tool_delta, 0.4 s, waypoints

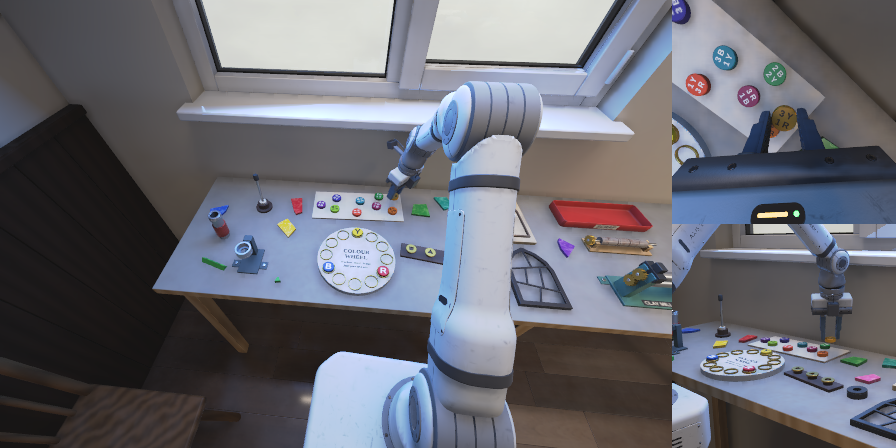R 197 619 665, -15 98 16, 76 1 65, 31. Camera 1442, 0 76 65, 100 0 0

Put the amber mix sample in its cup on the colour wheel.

R462378471495500525497
